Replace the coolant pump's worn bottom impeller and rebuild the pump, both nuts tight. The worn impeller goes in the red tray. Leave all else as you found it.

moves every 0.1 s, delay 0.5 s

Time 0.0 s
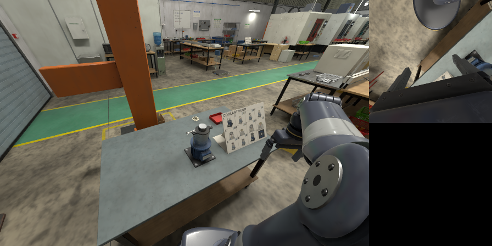C538 R595602323500600500400500506110e545530257

hold
R500497500
R500491500e500491500
R500483500e500482500
R500477500e500479500
R500475500e500480500
R500477499e500480500
R500479499e500480500
R500481500e500480500
R500482500e500480501
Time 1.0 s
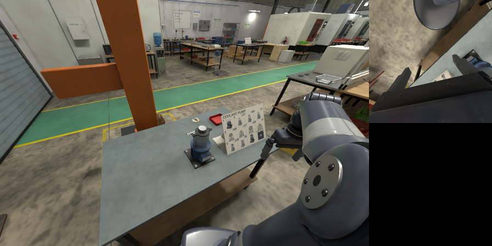C538 R595601323500600500400500506110e545531257

R500487500e501480501
R501493500e501488501
hold
R500500500
hold
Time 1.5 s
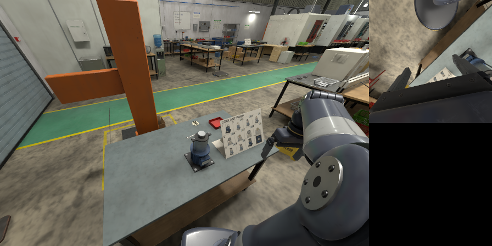C538 R595600323500600500400500506110e545531257

hold
R492503511500511500460
R484508523500524500460
R478513533500534500460
R473515539500540500460
R471516542501543500460
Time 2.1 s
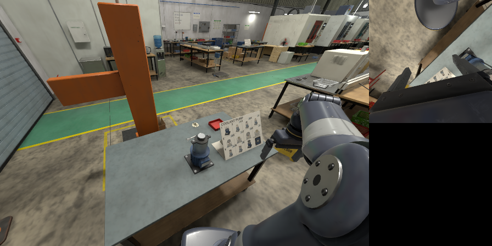C538 R595602323500600500400500506110e545530257

R471516542501544500460
R470516543501544501460
R470516543501544501460
R471516542501544500467
R471516542501544500500
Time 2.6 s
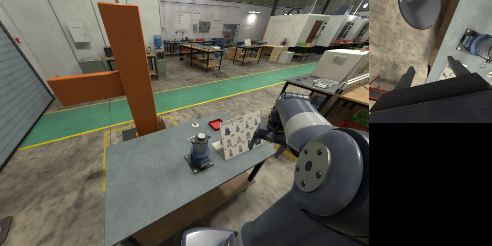C538 R585607337500600499415501552083e548531264

R471516543501544501500
R471516542501544501500
R471516542500544500500
R471516541500543500500
R474515538501539500500
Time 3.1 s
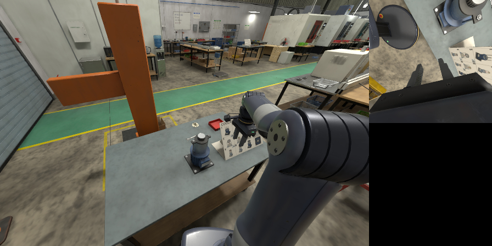C538 R569616361501600500482500598038e550535282

R478512533501535500500
R483509525501527501500
R488507517501519501500
R494503508501510500500
hold
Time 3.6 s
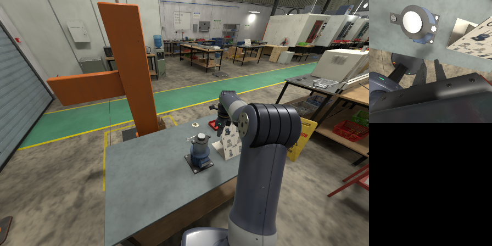C538 R553625384500600499561501579023e546545304

hold
hold
hold
R501499499
hold
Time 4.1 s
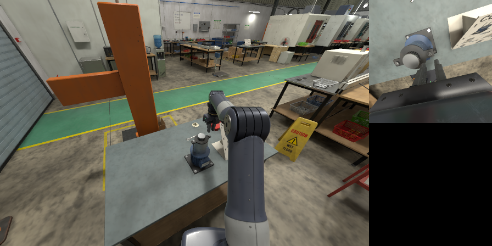C538 R544630397500600500589500545023e543553314

R502498498
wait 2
R500499499
hold
R500501500
R498510502
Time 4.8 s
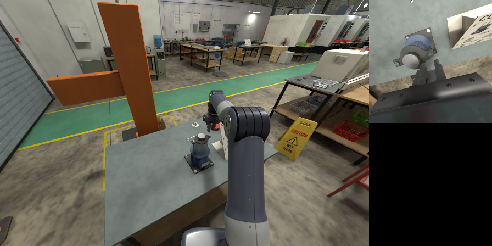C538 R545630397500600500589500545023e543553314

R497519505
R497524505
R498523503
R499517501
R500511500
R501507499
R501504498
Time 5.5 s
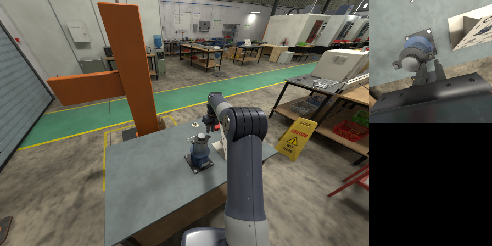C538 R544634398500600500589500545023e543555316

hold
hold
hold
hold
hold
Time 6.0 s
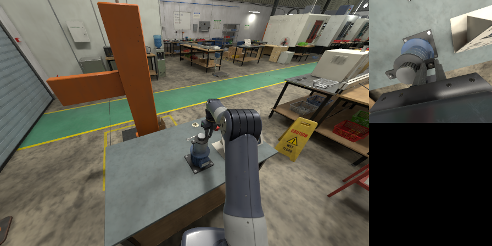C538 R543644399500600500589500545023e543558319

R501500499500500500478
R501498499
hold
hold
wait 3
R500498499
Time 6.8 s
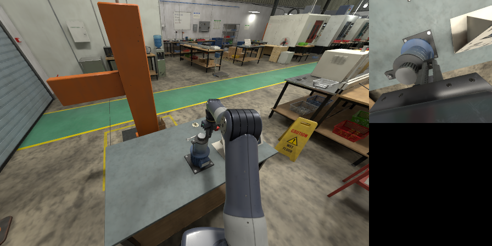C538 R543643399500600500589500545013e543558319

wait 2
R500497499500476500500
R500497499500452500500
R500497499500443500500
R500497499500444500500
R500497499500444500500
R500497499500443500500
R500497499500443500500
R500497499500444500500
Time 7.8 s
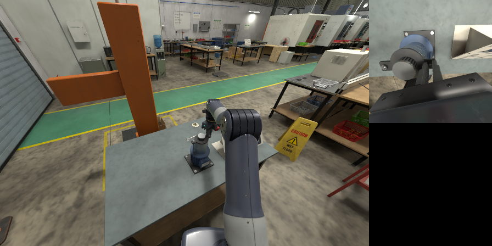C538 R543643399500600500568500574012e543558319

R500497499500444500500
R500497499500444500500
R500497499500443500500
R500497499500443500500
R500497499500444500500
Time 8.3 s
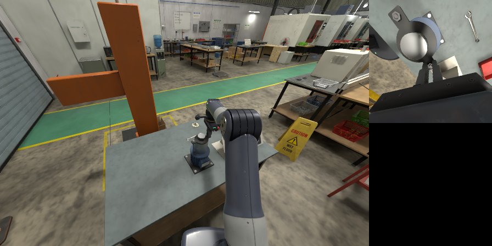C538 R543643399500600500467500595012e543558319

R500497499500444500500
R499497499500445500500
R499497499500444500500
R499497499500443500500
R499497499500444500500
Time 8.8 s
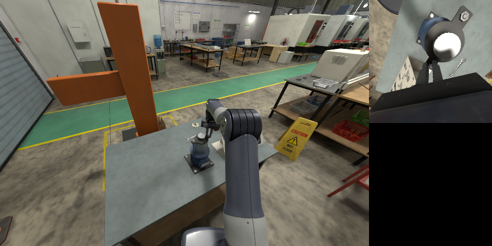C538 R543643399500600500401500515012e543558319

R499497499500444500500
R499497499500443500500
R499497499500444500500
R499497499500443500500
R499497499500443501500
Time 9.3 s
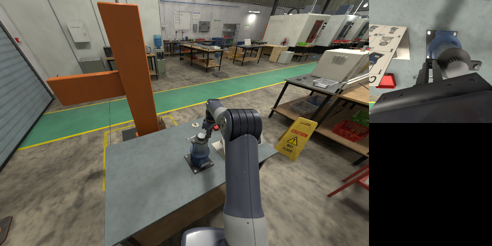C538 R543643399500600500440500420012e543557319

R499497499500443501500
R499497499500444500500
R499497499500447500500
R499497499500468500500
R499497499500488500500
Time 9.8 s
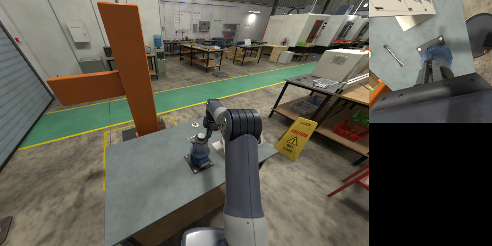C538 R543643399501600500541500409012e543557319

hold
hold
R499497499500501501510
R499497499500501501509
hold
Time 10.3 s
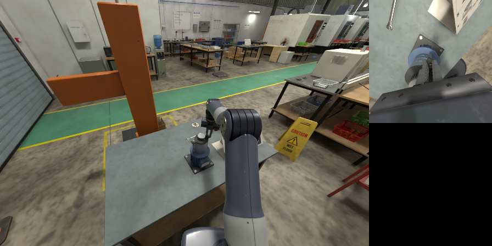C538 R543643399500600500597500477012e543558319

hold
R501501499500504500500
R501500499500524500500
R501499498500546500500
R501499498500556500500
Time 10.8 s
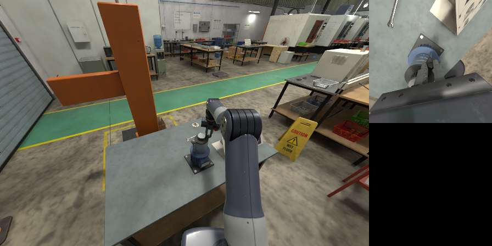C538 R543643399500600500598500480021e543558319

R501499499500557500500
R500499499500558500500
R500499499500556500500
R500499499500557500500
R501499499500557500500
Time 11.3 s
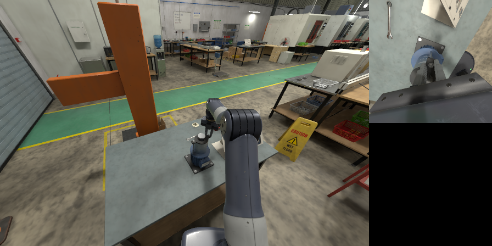C538 R543643399500600500584500446021e543558319

R501499499500557500500
R501499499500557500500
R500500498500557500500
R500499498500557500500
R500499499500556500500
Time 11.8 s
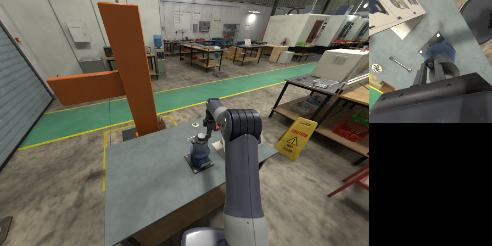C538 R543643400500600500491500400021e543558319

R501499499500557500500
R501499499500557500500
R501499499501558500500
R500499499501557500500
R500499499500556500500
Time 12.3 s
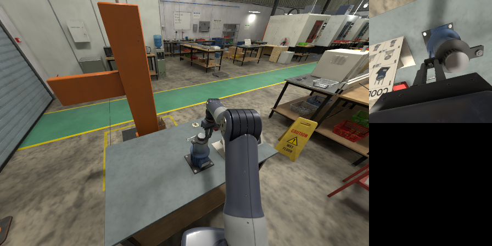C538 R543643399500600500407500462021e543558319

R500499499500557501500
R501499499500557500500
R501499498500557500500
R500499499501557500500
R500499499501557500500
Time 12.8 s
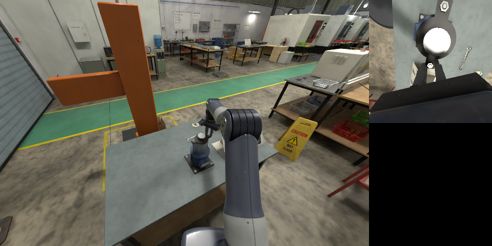C538 R543643399500600500424500564021e543558319

R500499499500553500500
R501499499500533500500
R501499499500512500500
hold
hold
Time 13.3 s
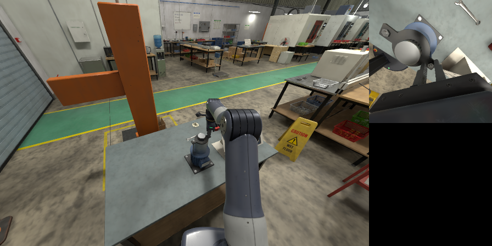C538 R543643399500600500522500597021e543558319

hold
hold
hold
R500500499
hold
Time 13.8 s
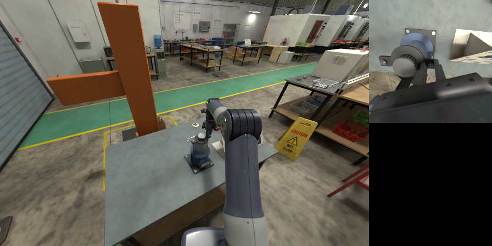C538 R543643400500600500567500574021e543558319

hold
R501499498
hold
R501499499500500500479
hold
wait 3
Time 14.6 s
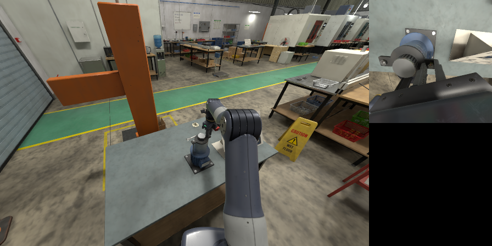C538 R543643400500600500567500574021e543558319

hold
R500499499500487500500
R500499499500464500500
R500499499500448500500
R500499499500444500500
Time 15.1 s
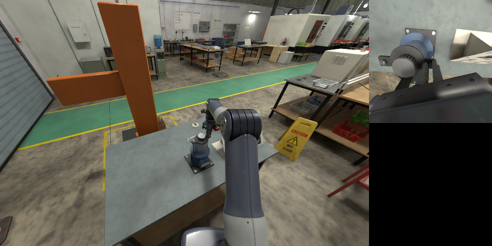C538 R543643399500600500567500574012e543558320

R501499499500443501500
R501499499500443501500
R501499499500443500500
R501499499500444500500
R500499499500442500500
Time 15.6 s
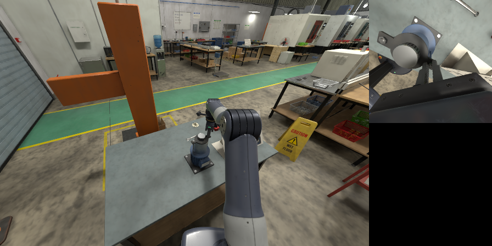C538 R543643399501600500515500599012e543558320

R500499499500443500500
R500499500500444500500
R500499500500442500500
R500499500500442500500
R500499500500442501500
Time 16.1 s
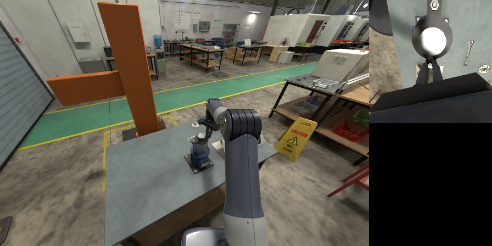C538 R543643399500600500419500559012e543558319

R500499500500443501500
R500499499501444500500
R500499499501444500500
R500499499500442500500
R500499499500443500500
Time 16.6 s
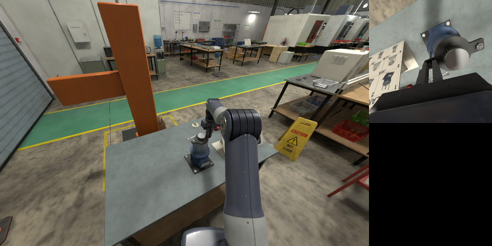C538 R543643399501600499411500455012e543558320

R500499499500444500500
R500499499500443500500
R500499499500444500500
R500499498500444500500
R500499498500443500500
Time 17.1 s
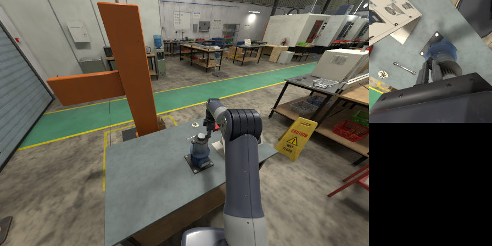C538 R543643399500600500488500401012e543558319

R500499498500456500500
R500499498500479500500
hold
hold
R500499498499500500510
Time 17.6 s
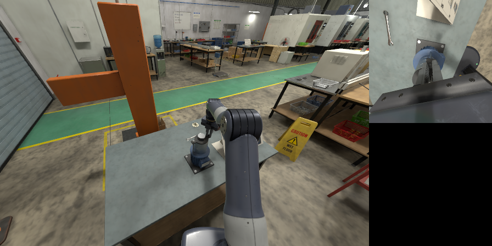C538 R543643399500600500587500451012e543557319

R500499498499500500509
hold
R501499499
R501499499500505500500
R501499499500525500500
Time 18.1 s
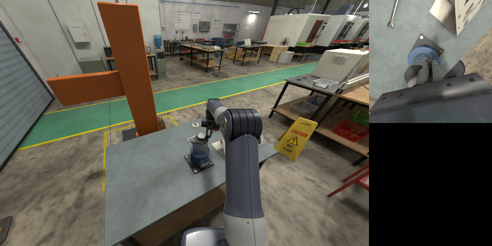C538 R543643399500600501598500479012e543557319

R501499499501546500500
R501499499501555500500
R500499499500558500500
R500499499500558500500
R500499499500558500500
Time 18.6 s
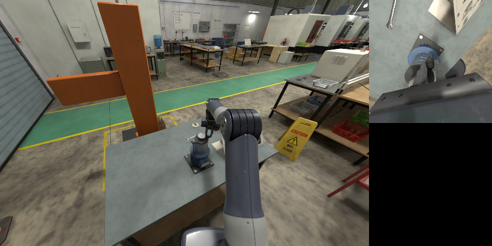C538 R543643399500600500597500477021e543558319

R501499498500558500500
R501500499500558500500
R501499499500558500500
R500499499500558500500
R500499499501559500500
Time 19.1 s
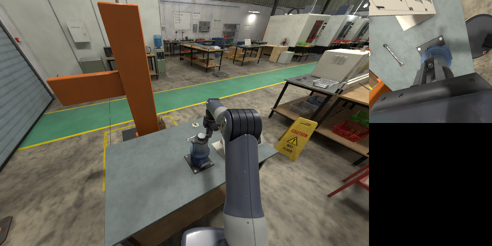C538 R543643399500600500522500402021e543558319

R500499499501557500500
R501499498500559500500
R501499498500558501500
R501499499500558500500
R500499499500557500500
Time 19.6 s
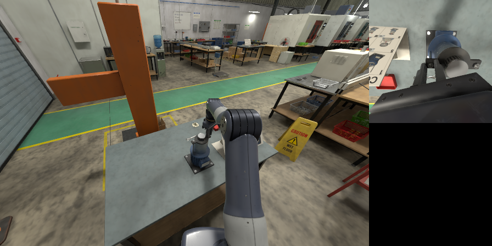C538 R543643399500600500423500437021e543558319

R500500499500559500500
R500499499501559500500
R501499499501559500500
R500499499500557500500
R500499499500558500500
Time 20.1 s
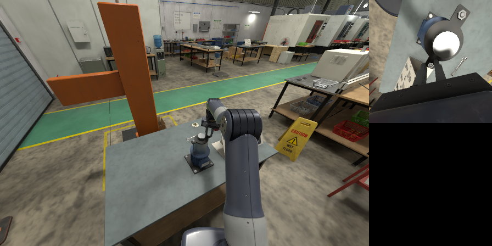C538 R543643399500600500408501540021e543558319

R500499499500559500500
R501499499501558500500
R501499499501558500500
R501499498500558500500
R501499498500554500500
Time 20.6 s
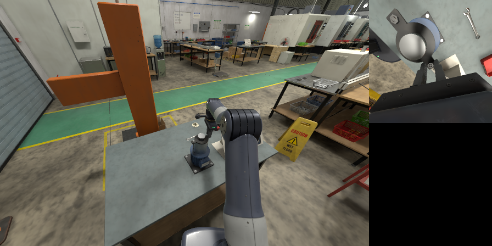C538 R543643399500600500496500600021e543558319

R500499499500533500500
hold
hold
R501499499501500500500
hold
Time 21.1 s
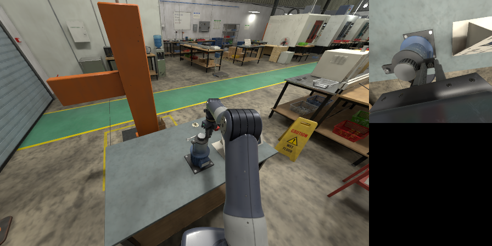C538 R543643399500600500587500549021e543558319

hold
R500499499500500500479
hold
hold
hold
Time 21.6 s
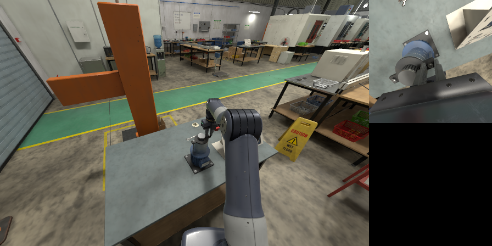C538 R543643399500600500595500531021e543558319

R501500498500496500500
R501500499500475500500
R501500499500453500500
R501499499500445500500
R501499499500442500500
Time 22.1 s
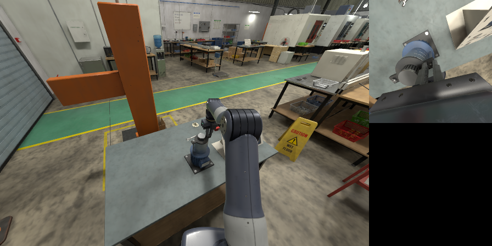C538 R543643399500600500595500531014e543557319

R501499499500443500500
R501499499500442500500
R501499499500441500500
R501499499500442500500
R501499499500443500500
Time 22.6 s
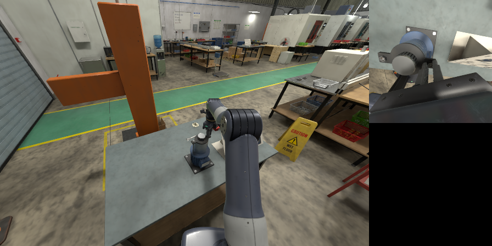C538 R543643399500600500553500585014e543557319

R501499499500443500500
R501499499500441500500
R501499499500442499500
R501499499500442499500
R501499499500443500500
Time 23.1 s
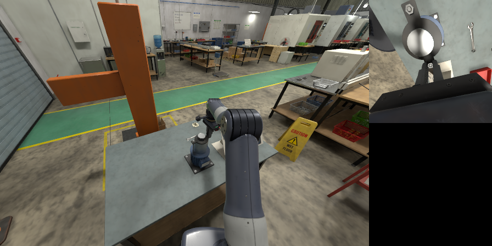C538 R543643399500600500448500585014e543557319

R501499499500442500500
R501499499500442500500
R500499499500441500500
R500499499501441500500
R500499499501442500500
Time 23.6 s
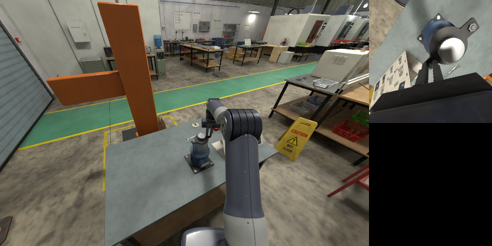C538 R543642399500600500400500491014e543558319

R501499499500442500500
R501499499500442500500
R501499499501442500500
R500499499500442500500
R500499499500442500500
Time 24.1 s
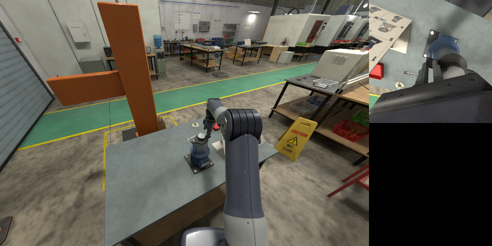C538 R543642399500600500464500407014e543557319

R500499499501442500500
R500499499501446500500
R501499499500467500500
R501499499500489500500
hold
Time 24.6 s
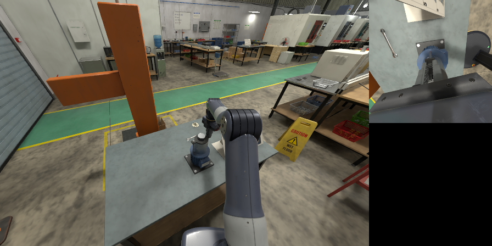C538 R543642399500600499567500425014e543558319

hold
R500499499500500500510
R500499499500500500507
hold
hold
